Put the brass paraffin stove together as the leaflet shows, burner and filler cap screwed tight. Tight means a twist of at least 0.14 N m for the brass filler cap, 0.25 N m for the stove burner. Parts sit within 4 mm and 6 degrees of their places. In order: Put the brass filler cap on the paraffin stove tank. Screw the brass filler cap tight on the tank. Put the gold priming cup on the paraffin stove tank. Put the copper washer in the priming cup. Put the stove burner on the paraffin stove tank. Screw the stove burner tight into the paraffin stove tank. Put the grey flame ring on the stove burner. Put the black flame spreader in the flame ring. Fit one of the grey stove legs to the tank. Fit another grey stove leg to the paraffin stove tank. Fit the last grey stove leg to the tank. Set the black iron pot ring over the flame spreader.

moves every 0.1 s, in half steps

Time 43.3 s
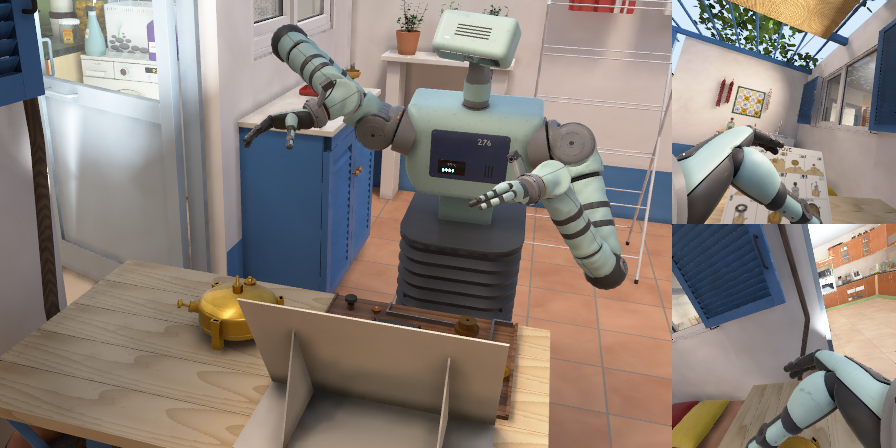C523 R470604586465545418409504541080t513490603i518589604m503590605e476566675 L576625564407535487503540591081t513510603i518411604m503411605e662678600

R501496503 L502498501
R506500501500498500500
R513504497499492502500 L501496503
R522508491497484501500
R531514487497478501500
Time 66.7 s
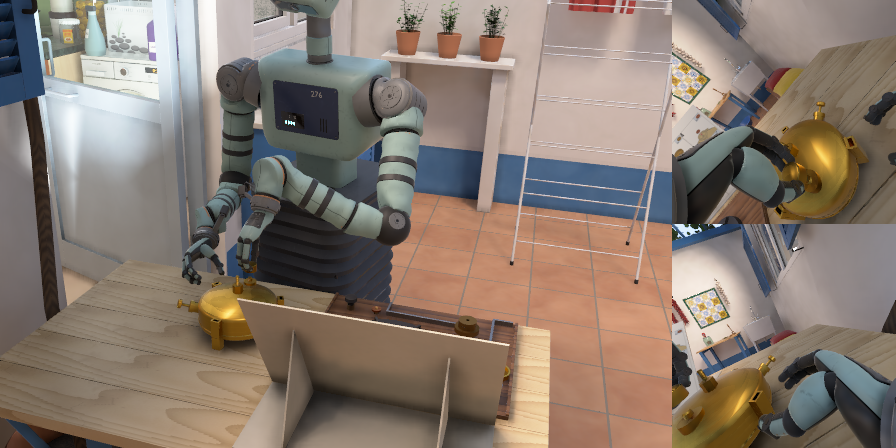C523 R434685596557536426421500439045t513511605i518568605m504568605e434672716 L460670581500600500533500594020t513478604i520446605m505445605e537654602

hold
L501498503500498500500
hold
hold
R509506487 L500500500
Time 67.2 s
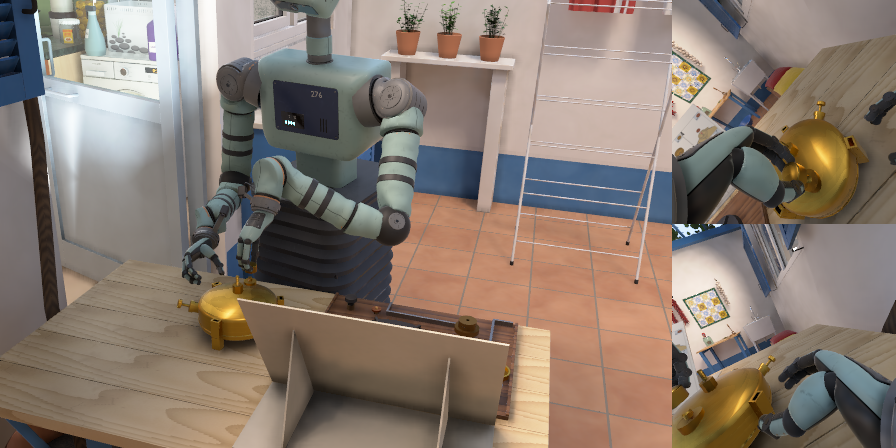C523 R434685596557536426421500439045t513511605i518568605m504568605e434672716 L460671582500600500532500595020t513478604i520446605m505445605e537655603

R518514473 L500506500
R520514470 L500510500
R519512476 L502512501
R514508485 L501510503
R509502491 L501508503
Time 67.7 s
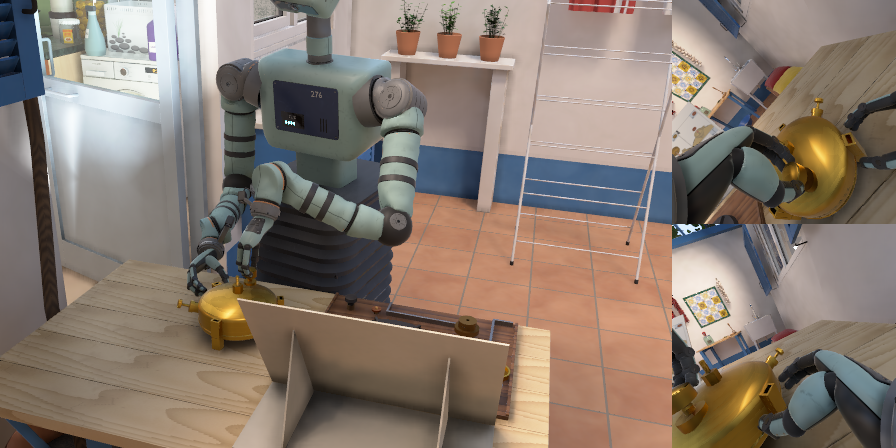C523 R439689589557536426421500439045t513511605i518568605m504568605e437673709 L460674581500600500532500595020t513478604i520446605m505445605e538655603

L501506503
R502498501 L501506503e506494492
L500504500e504494493
L500502500
L502500501
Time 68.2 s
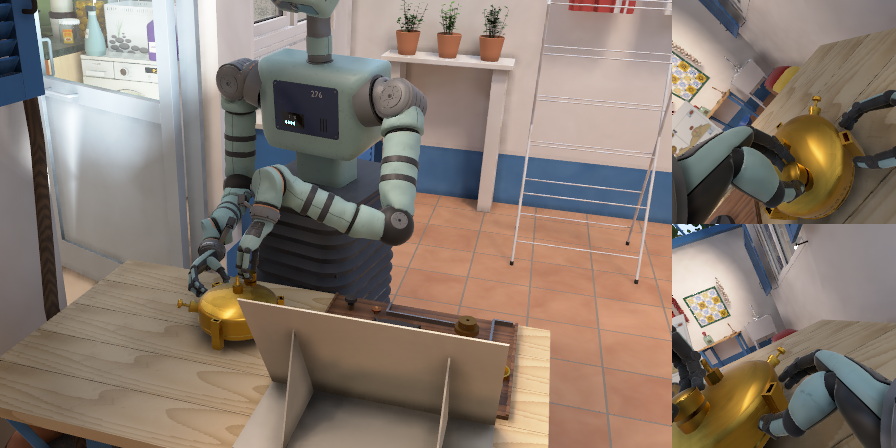C523 R439689588557536426421500439045t513511605i518568605m504568605e438672708 L460676581500600500532500595020t514478604i520446605m505446605e539654602

hold
hold
hold
Rt500503500i500497500m500497500 L500500500500536500500
Rt500505500i500495500m500495500 L499500502500572500500
Ri500495500m500495500 L501500503499594502500
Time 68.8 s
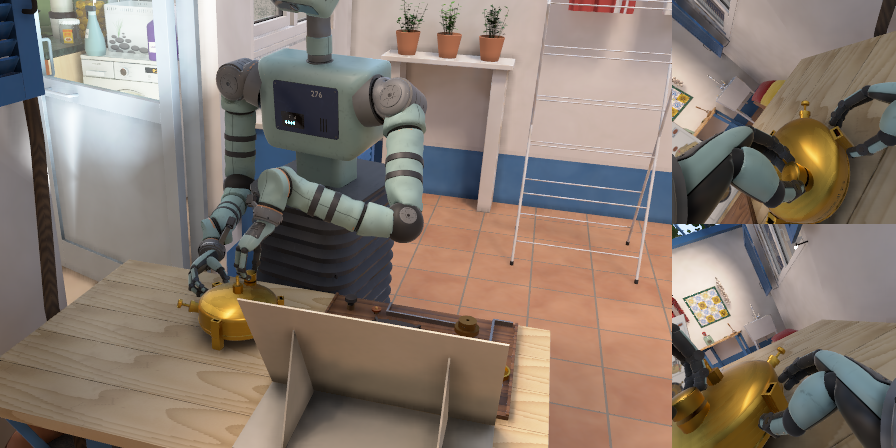C523 R439689588557536426421500439040t513513605i518566605m504566605e438672708 L460676581500600500556500583020t514479604i520446605m505446605e545649596

R500498500t500505500i500495500m500495500 L499500502502606501500
Rt500504500i500495500m500495500 L498500504502612501500
Rt500504500i500495500m500495500 L498500504501612503500
Rt500504500i500495500m500495500 L498500504501612503500
Rt500505500i500495500m500495500 L498500504502610501500e474468476
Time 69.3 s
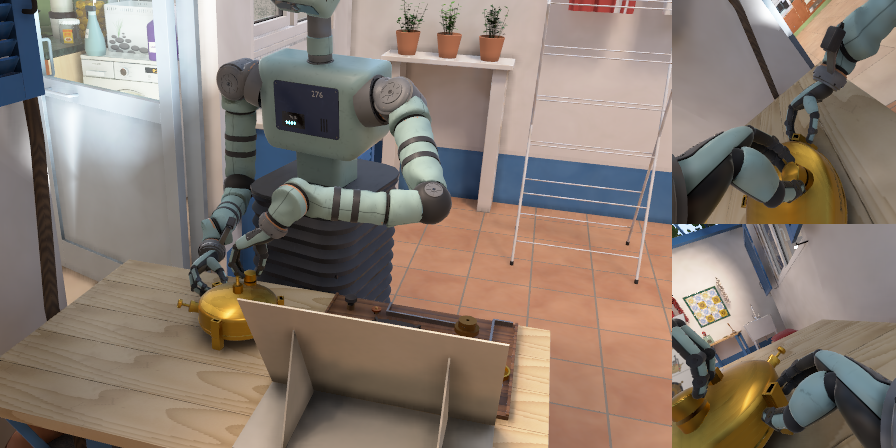C523 R439690588557536426421500439026t513519605i518558605m504558605e438672708 L459676582500600499600500495020t514479604i520446605m505446605e555632584

Rt500505500i500495500m500495500 L498500504502610501500
Rt500505500i500495500m500495500 L498500504502612501500
Rt500505500i500495500m500495500 L499500506502612501500
Rt500505500i500497500m500499500 L499500506502612501500t499483495m500506498
Rt500504499i500498499m500498499 L499500506500612500500
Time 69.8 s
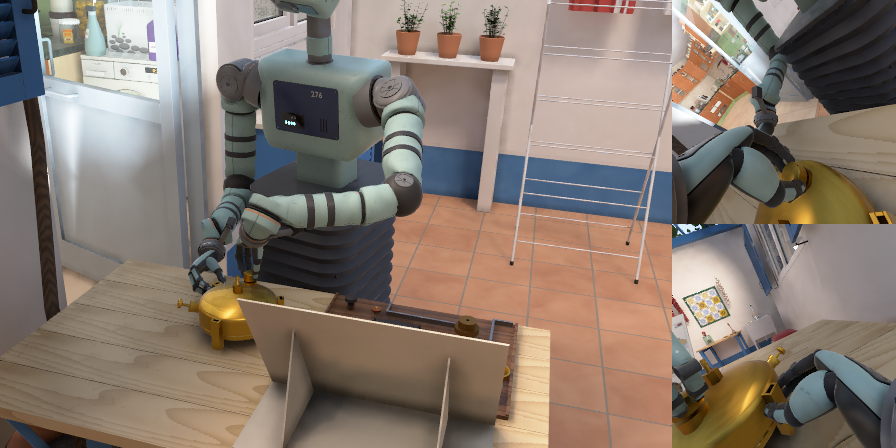C523 R439690588557536426421500439016t513524605i518553606m504553606e438673708 L459676582500600500546500411020t515479604i520446605m505446605e536627581

Rt501510497i500494498m500496498 L501500507500614500500
Rt501516494i500490496m500494497 L501500507501614498500
Rt501516494m500494497 L501500507501610498500
Rt501517494i499489496m500493497 L501500507500600500500
Ri499490497 L502500505498584499500
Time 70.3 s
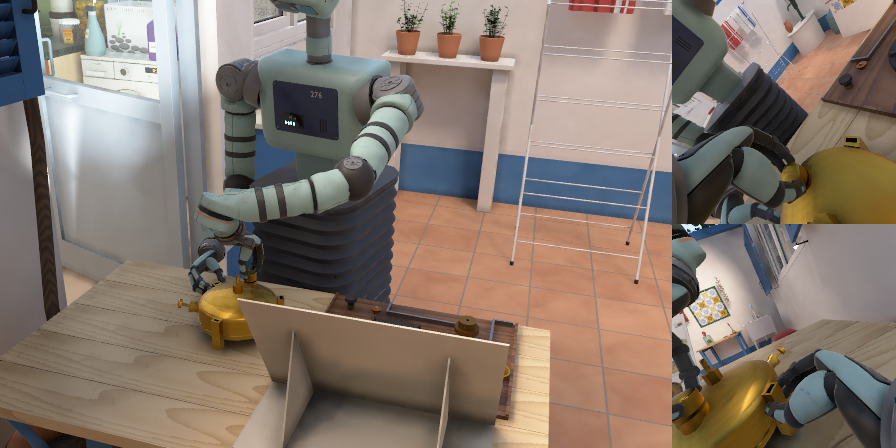C523 R439690588557536426421500439014t513525604i518552605m503552605e438673708 L460676582500600501449501414020t514479604i520446605m505446605e513620584

Rm500494498 L500500504498550499500
L500500504500518500500
hold
hold
hold
Lt498482495
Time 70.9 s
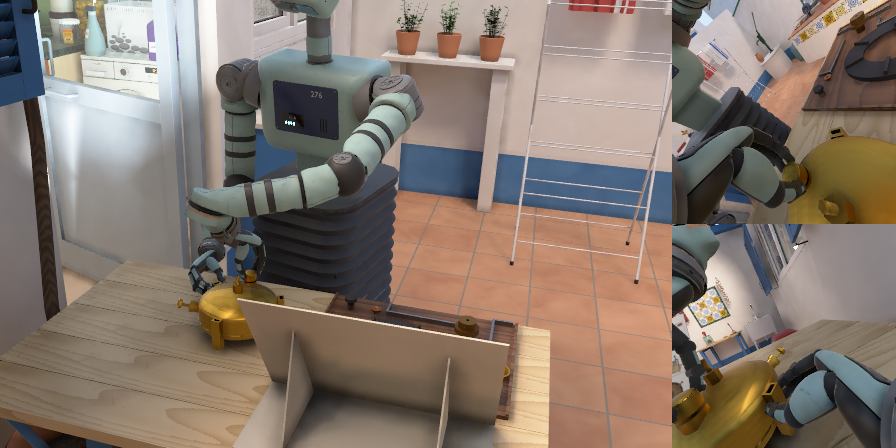C523 R439690588557536426421500439014t513525604i518552605m503552605e438673708 L460676582500600500431500427020t514479604i520446605m505446605e509619585

L501496503
hold
L501498503
hold
L501496503
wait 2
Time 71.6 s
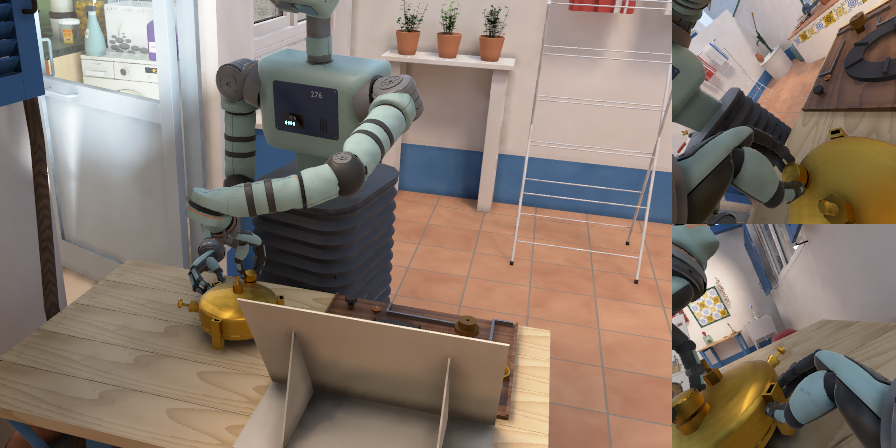C523 R439690588557536426421500439014t513525604i518552605m503552605e438673708 L460676582500600500431500428020t513479604i520446605m505446605e509619585

hold
Rt502519493i499488495m501493497 Lt500488497i499506499m500505498
Rt502521492i499487495m501492497 Lt500496500i500502500m500501500
Ri499486495 Lt500501500i500499500m500499500
Lt500501500m500499500
Rt503521492 Lt500501500i500498500m500498500
Lt500502500i500497500m500497500
Lt500505500i500494500m500493500
Lt499505500i500494500
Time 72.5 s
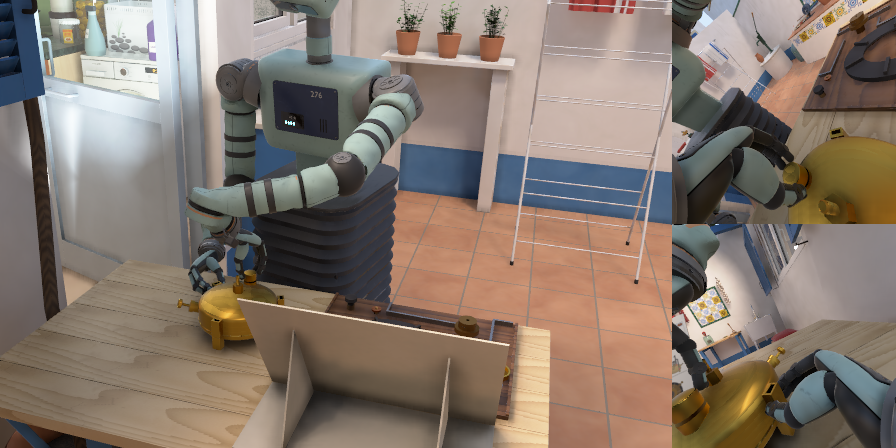C523 R439690588557536426421500439014t513525604i517551605m504552605e438673708 L460676582500600500431500428031t513484605i521440605m505440605e509619585

Lt499502500
hold
L502498501500492500500t500499500
L501500503500464500500
L500500504500432500500
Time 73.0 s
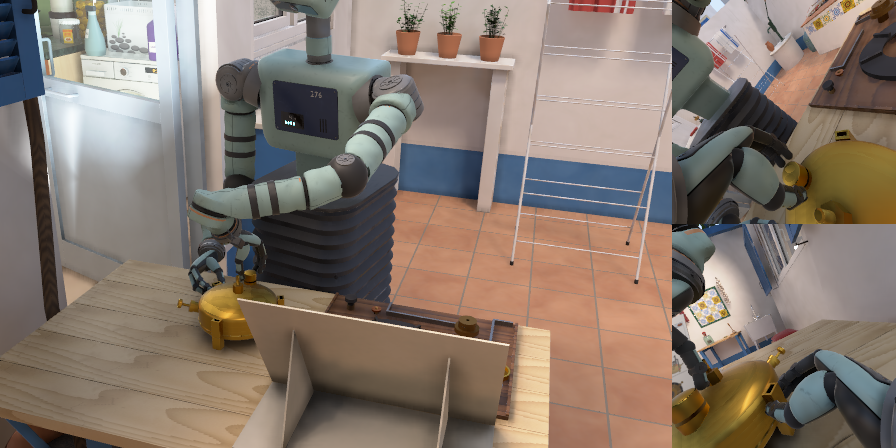C523 R439690588557536426421500439014t513525604i517551605m504552605e438673708 L460676583500600500446501416035t513484605i521437605m505437605e511619585

L501500503500408500500
L500498500500398500500i499500500
L500496500500394500500
L500496500502392501500
L502496501501392503500
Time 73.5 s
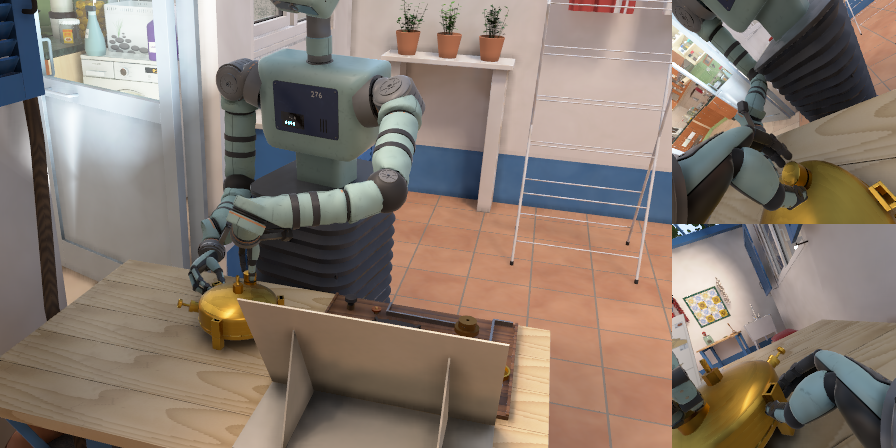C523 R439690588557536426421500439013t513525604i517551605m504552605e438673708 L459676582501600500540500408035t513484605i520437605m505437605e531625581

L502496501499392502500
L502496501499392502500
L502498501501392503500
L502496501501392503500e561510512
L501496503499394502500
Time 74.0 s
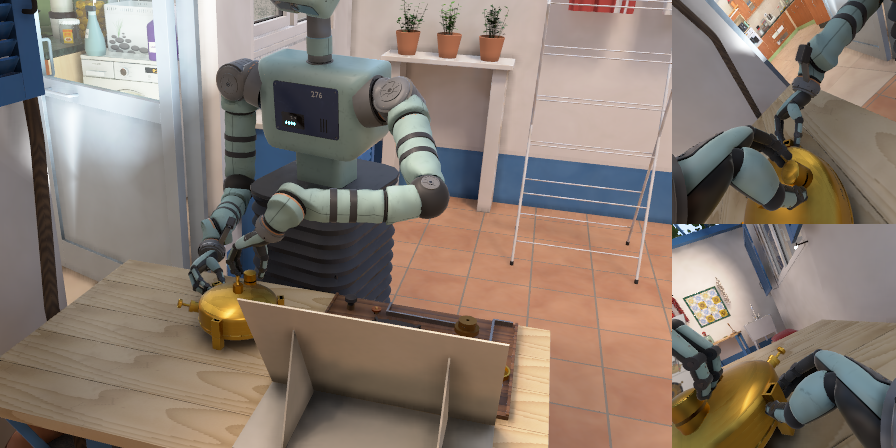C523 R439690588557536426421500439013t513526604i517552605m504552605e438673708 L460676582501600500599499486035t513484605i520437605m505437605e553629582

L498496504499404502500
L498496504498422504500e504534520
L499496502498456504500
hold
L501498503498498499500
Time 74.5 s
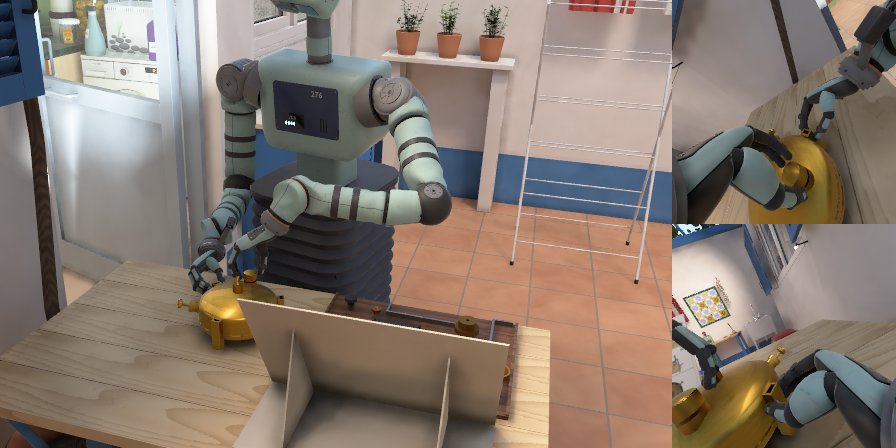C523 R439690588557536426421500439013t513525604i517552605m504552605e438673708 L459676582499600500595501532035t513484605i520437605m505437605e556634586

hold
L501496503500500500500
hold
Lt500496500i500503500m500503500
L499498502t500494500i500505500m500505500
Lm500505500
Lt500495500i500505500m500505500
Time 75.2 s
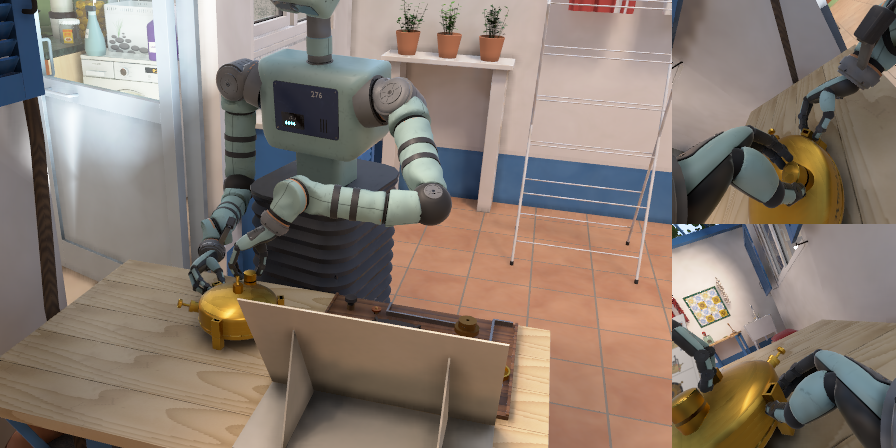C523 R439690588557536426421500439013t513526604i517552605m504552605e438673708 L459676582499600500595501532027t513481605i520441605m505441605e556634586

Lt500501500i500505500m500505500
Lt500501500i500505500m500505500
Li501500500m500505500
Lt500492498i500502499m500501499
Lt501485497i499505499m500503498
Lt501482496i499507498m500505497
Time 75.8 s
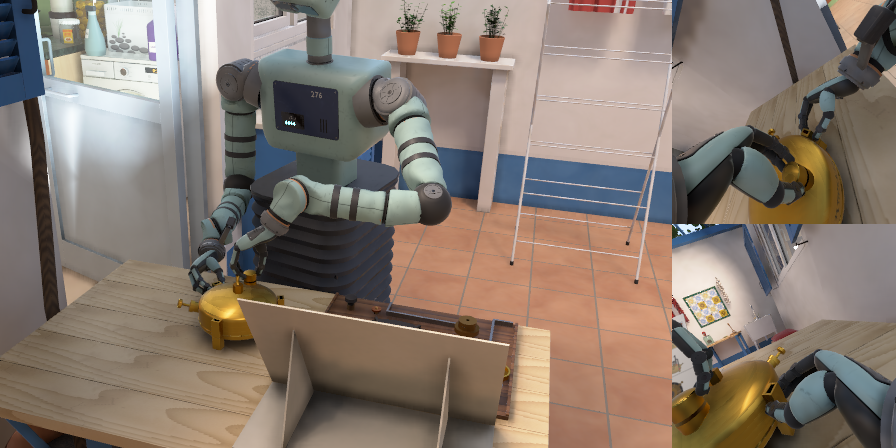C523 R439690588557536426421500439013t513526604i517552605m504552605e438673708 L459676582499600500595501532021t512479604i520445606m505445605e556634586

L501496503500508500500t501487497i499505498m500505498
L501498503500536500500i499506498
L501498503500566500500
L501498503500588500500e485468481
L499498502500598500500t502487497m500506498
